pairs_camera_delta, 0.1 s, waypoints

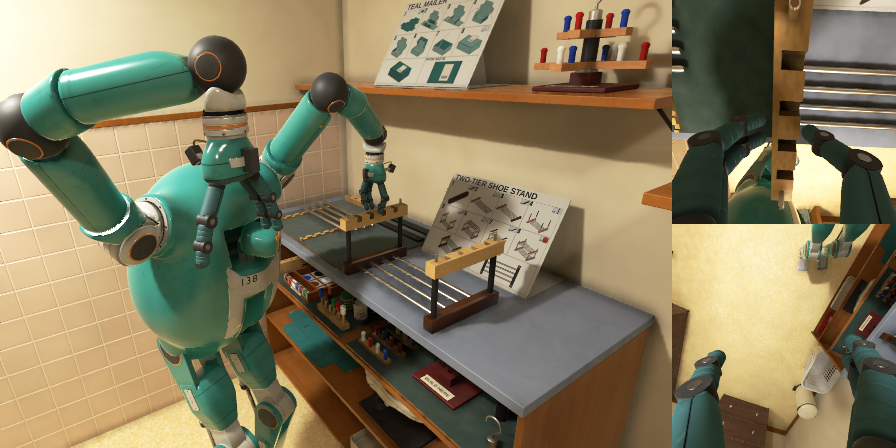R -140 19 619, 4 94 35, 49 -33 81, 126, tips 0 -75 146, 12 74 147, -12 74 147. L 125 -55 1368, 4 93 37, 53 30 -79, 39, tips 0 28 145, 12 -28 147, -12 -27 147. Base. Camera 1485, -4 -93 -36

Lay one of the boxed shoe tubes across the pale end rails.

R: position x=-1 y=+0 z=+0 rotation rx=+0.2 ry=+0.5 rz=+0.3 | L: position x=-36 y=-39 z=+56 rotation rx=-0.5 ry=-11.3 rz=-4.5 grip=-14 thumb thumb_x=+0 thumb_y=-10 thumb_z=-2 index index_x=+0 index_y=+9 index_z=-2 middle middle_x=+0 middle_y=+9 middle_z=-1 | base forward=+0 left=+0 turn_left=+0.0
